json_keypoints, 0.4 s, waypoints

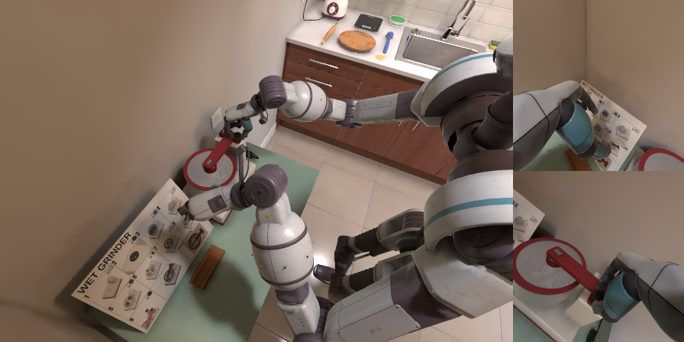R 668 -158 266, 1 0 -100, 100 6 1, 9, tips 18 39 152, 24 81 154, 9 55 78. L 636 214 364, 49 -30 -82, -55 -84 -2, 45, tips 21 -13 153, 21 -103 155, 9 -54 93. Base. Camera 384 512 1030, 16 -56 -81, -94 -34 4
{"right": {"points": [667.1, -158.2, 386.0, 653.5, -158.6, 265.9, 682.5, -157.0, 266.1], "thumb": [18.3, 38.6, 151.7], "index": [24.4, 80.6, 154.3], "middle": [8.9, 55.4, 78.3]}, "left": {"points": [577.6, 249.6, 461.9, 618.6, 186.6, 362.9, 654.1, 240.7, 364.4], "thumb": [21.4, -13.4, 153.3], "index": [21.1, -102.6, 154.9], "middle": [8.7, -54.4, 92.7]}, "base": [0.0, 0.0, 0.000]}

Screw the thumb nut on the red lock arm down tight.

{"right": {"points": [666.9, -159.4, 386.2, 652.3, -161.0, 266.2, 681.8, -159.6, 266.2], "thumb": [19.2, 38.5, 151.7], "index": [31.9, 81.0, 155.0], "middle": [8.9, 55.4, 78.7]}, "left": {"points": [577.6, 249.1, 462.7, 617.9, 186.1, 363.5, 653.6, 239.7, 364.8], "thumb": [20.6, -13.9, 153.3], "index": [22.0, -102.1, 154.9], "middle": [8.7, -54.4, 92.9]}, "base": [-0.4, 0.4, -0.001]}
